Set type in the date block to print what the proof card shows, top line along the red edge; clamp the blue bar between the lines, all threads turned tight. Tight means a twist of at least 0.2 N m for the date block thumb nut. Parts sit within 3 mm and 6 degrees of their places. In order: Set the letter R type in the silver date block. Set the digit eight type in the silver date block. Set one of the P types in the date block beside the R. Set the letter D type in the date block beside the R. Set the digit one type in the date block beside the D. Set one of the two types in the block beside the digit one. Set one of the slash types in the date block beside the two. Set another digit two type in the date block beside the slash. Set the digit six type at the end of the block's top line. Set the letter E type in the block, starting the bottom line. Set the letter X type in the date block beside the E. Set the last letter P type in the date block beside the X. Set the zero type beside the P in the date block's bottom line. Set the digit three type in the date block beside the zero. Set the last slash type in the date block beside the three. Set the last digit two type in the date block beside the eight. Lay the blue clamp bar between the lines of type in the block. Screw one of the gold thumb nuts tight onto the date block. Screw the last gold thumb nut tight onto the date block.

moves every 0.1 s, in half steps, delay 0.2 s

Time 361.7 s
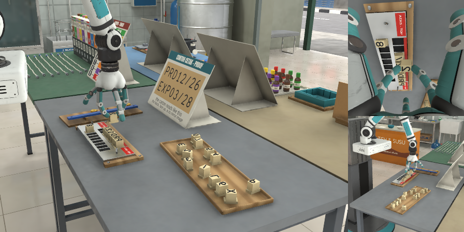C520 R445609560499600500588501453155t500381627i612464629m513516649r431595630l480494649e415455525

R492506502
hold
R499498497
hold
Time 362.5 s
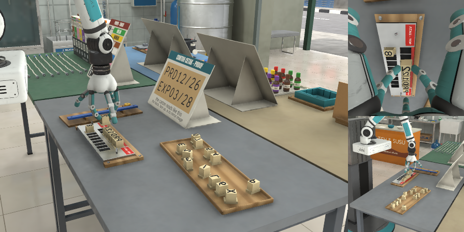C520 R441611562499600501589502455155t500381627i612464629m513516649r431595630l480494649e415457527

R499524497500502500500
R499516497
R499512497
R498510496
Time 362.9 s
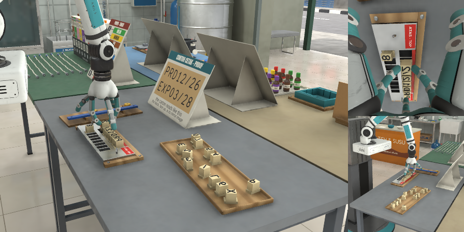C520 R441618562497600501588503452155t500381627i612464629m513516649r431595630l480494649e418461530

R499508497
R498504499
hold
hold
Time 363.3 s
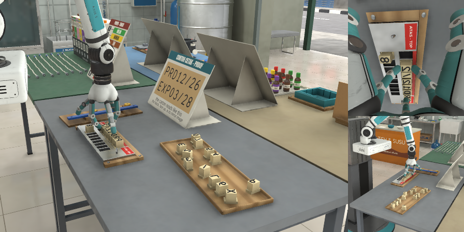C520 R441620562497600501588503452155t500381627i612464629m513516649r431595630l480494649e419463532

hold
Rm501502500l498499500
hold
Rl498499500
Rm502502500l498500500
Rl498499500
Rm501502500l498499500
Rm501502500l498499500
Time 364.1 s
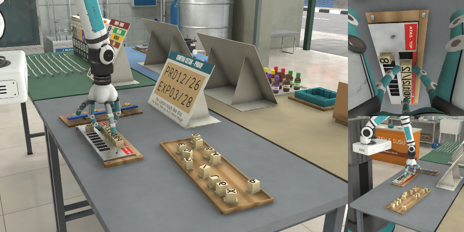C520 R440620562497600501588503452157t500381627i612464629m515519648r431595630l477493649e419463532

Rm501502500l498499500
Rm501502500l498499500
Rm501502500l498499500
Rm501502500l498499500
Rl498499500
R499496497
R499484497m500500499
R503472495l499500499
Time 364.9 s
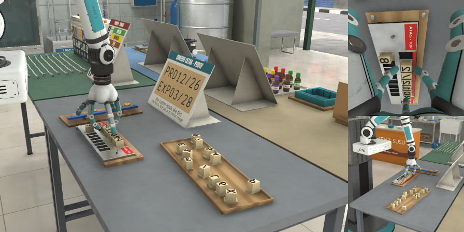C520 R440620562497600501588503452158t500381627i612464629m516523648r431595630l473491649e419462532

R517464478l500500499
R535464456m499499499
R558474433l501501499
R575484418
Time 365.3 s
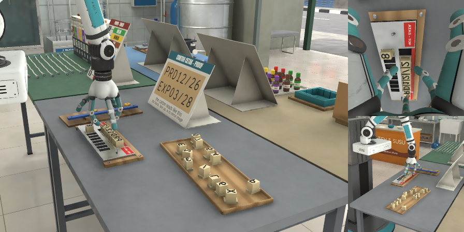C520 R443614559497600501588503452158t500381627i612464629m516522648r431595630l473491648e419458525

R582494408l501501499
R583498406498502499500
R583498406
R582498408499502497500
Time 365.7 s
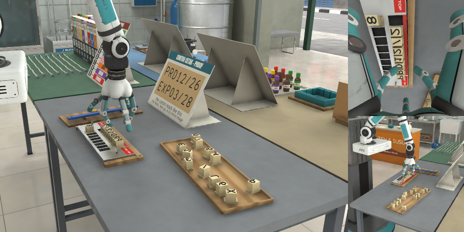C520 R462611539497600501588503452158t500381627i612464629m515521647r431595630l474492647e428457514

R583500406
R583500406498502499500
R583498406497502498500
R583498406
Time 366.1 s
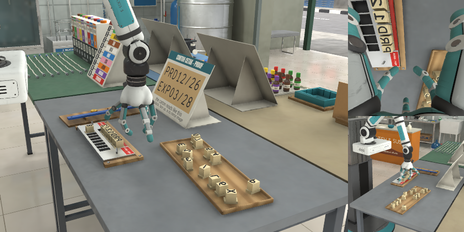C520 R478611522498600501587503451158t500381627i612464629m515521647r431595630l475492647e437459502

R583500406499502497500
R583500406
R582498408498502499500
R584498409498502499500
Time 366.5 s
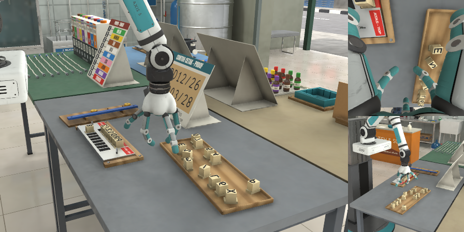C520 R496611502498600501586502450158t500381627i612464629m515521647r431595630l475492647e444464490

R584498409
R582500408499502497500
R580502411
R575502415497502498500
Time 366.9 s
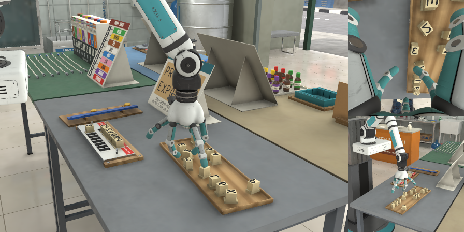C520 R517611479499600501586502449158t500381627i612464629m515521647r431595630l475492647e451472479

R563506429
R549512446498502499500
R530516467
R514514483
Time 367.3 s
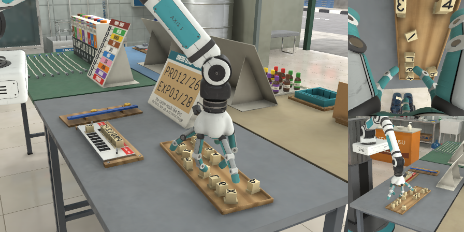C520 R530613465499600500585501448158t500381627i612464629m515521647r431595630l475492647e457482472

R502508494
R498500499
hold
hold
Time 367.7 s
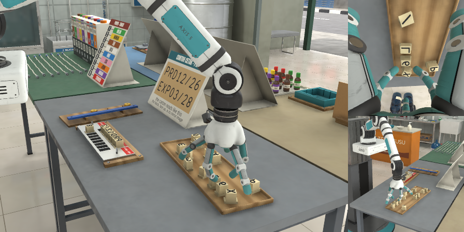C520 R534616461499600500585501447158t500381627i612464629m515521647r431595630l475492647e459485471

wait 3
R499498502
hold
hold
R497498501
hold
R497500501
R497514501501502498500
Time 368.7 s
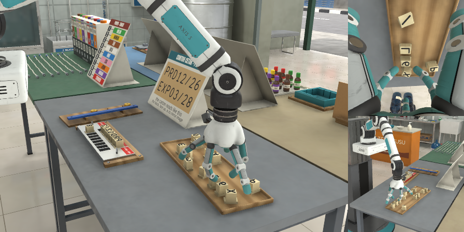C520 R534616462500600500585500447158t500381627i612464629m515521647r431595630l475492647e459485471

R497530501
R497530501500502500500
R497520501
R497508501
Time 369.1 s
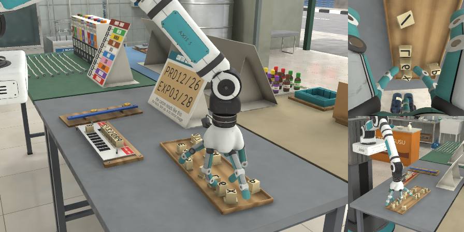C520 R533621462500600500584500446158t500381627i612464629m515521647r431595630l475492647e460488471

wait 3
Rm499498500l502500500
hold
Rm499498500
Rm499498500l502501500
Rm498498500l502501500
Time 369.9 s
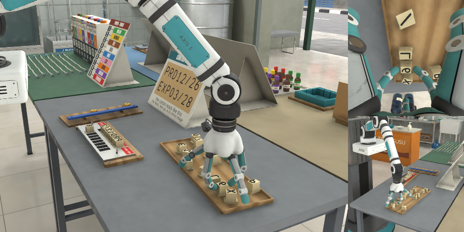C520 R533622462500600500584500446157t500381627i612464629m514519647r431595630l477493647e460489471

Rl502501500
Rm498498500l502501500
Rm499498500l502501500
Rm499498500l502501500
Rm499498500l502500500
Rl502500500
Rm498498500l503500500
hold
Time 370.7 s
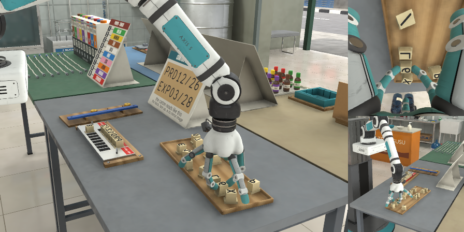C520 R533622462500600500584500446155t500381627i612464629m512517647r431595630l479493647e460489471

hold
R498496499m498499500l502501500
R498484499
R497468501m497499500l502502500
R496450502
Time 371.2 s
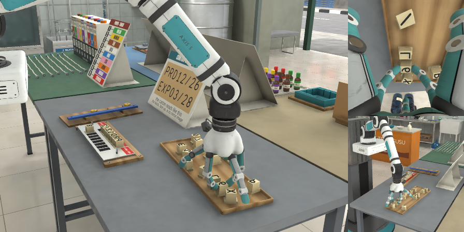C520 R533621462500600500584500446155t500381627i612464629m512517648r431595630l480493648e460488471

R493442507500498500500
R478450526500490500500
R456464547500480500500
R436476570500466500500
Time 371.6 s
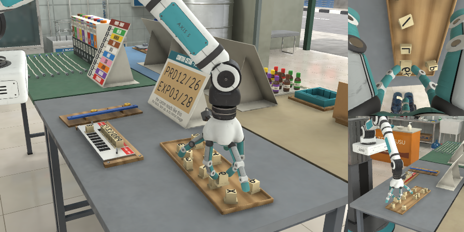C520 R532611463500600500585500448155t500381627i612464629m511517649r431595630l480493649e456479472

R420486586500450500500
R414494591499436502500
R414496591501424503500
R416498591501414503500
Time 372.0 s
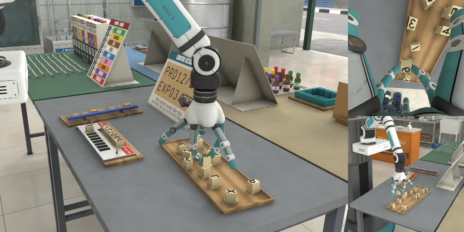C520 R518607479500600500597500476155t500381627i612464629m511517649r431595630l480493649e448468481

R416498591502408501500
R414498591502408501500
R415498590501408503500
R416498591501408503500
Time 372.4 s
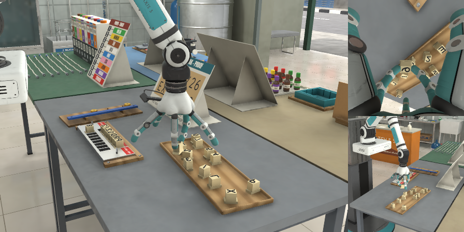C520 R497607502500600499587500548155t500381627i612464629m511517649r431595630l480493649e441460492

R416498591502408501500
R415498590500408500500
R415500590500408500500
R415498590501408503500
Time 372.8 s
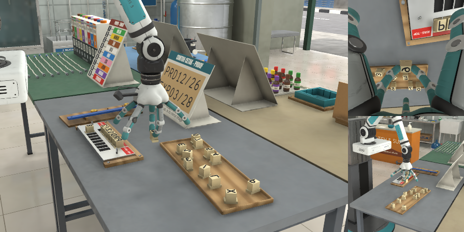C520 R481607519500600499543501590155t500381627i612464629m511517649r431595630l480493649e432456503

R416498588501408503500
R416498588500408500500
R418498589500410500500
R417500586502416501500
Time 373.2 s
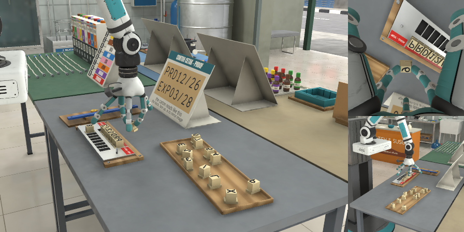C520 R463607540501600498474502597155t500381627i612464629m511517649r431595630l480493649e423454515

R422504582502424501500
R434508569502438501500
R450512553502452501500
R469514532502468501500
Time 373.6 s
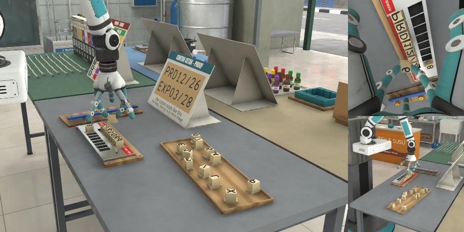C520 R445608558502600498423503563155t500381627i612464629m511517649r431595630l480494649e414455525

R484514516502480501500
hold
R498500499
hold
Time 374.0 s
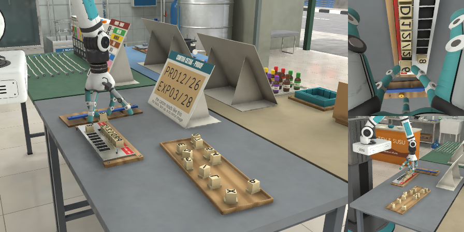C520 R439611565502600499411503545155t500381627i612464629m511517649r431595630l480494649e413457529

hold
R498498499500500500500
hold
hold
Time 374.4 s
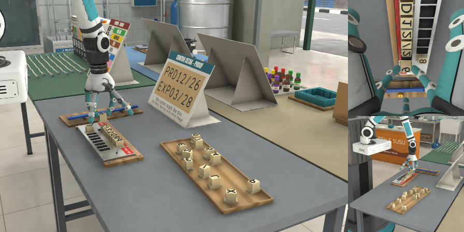C520 R439611565502600499411502545155t500381627i612464629m511517649r431595630l480494649e413457529

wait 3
R499498494
hold
R501498496
hold
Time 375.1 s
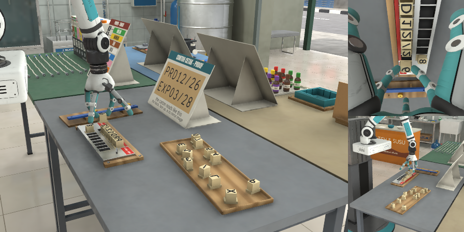C520 R439611565502600499411502545155t500381627i612464629m511517649r431595630l480493649e413457529

hold
R499512497499498502500
R499524497498496503500
R499526497499496502500
R499520497
